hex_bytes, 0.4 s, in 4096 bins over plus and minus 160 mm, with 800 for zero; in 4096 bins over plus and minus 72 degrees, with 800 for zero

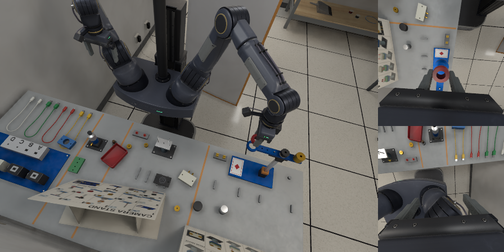R -334 648 755, 0 100 0, -95 0 30, 110. L 311 687 384, 0 100 0, 29 0 96, 40. Base. Camera 1002, 6 85 53, 100 -7 0

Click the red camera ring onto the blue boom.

8008008008008008000007F480A84780783B800ACE800800800
